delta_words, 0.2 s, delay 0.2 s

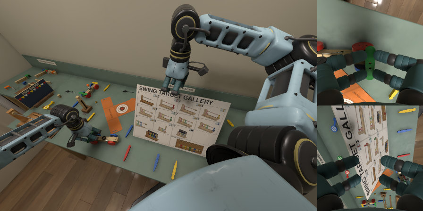R 63 305 330, 0 100 -1, -46 -1 -89, 30, tips 19 -24 109, 19 23 109, -19 23 109, -19 -23 109. L -362 580 256, 0 100 0, -100 0 5, 8, tips 19 12 109, 19 -12 108, -19 -12 108, -19 12 108. Base. Head -32 50. Camera 619, 0 77 64, 100 0 0

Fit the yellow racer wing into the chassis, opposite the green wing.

R right 91 down 35 away 92 cw 27 open 1t500499500i500501500m500501500r500499500 L left 18 up 32 near 11 open 17t500508500i500492501m500492501r500508500 B500500500
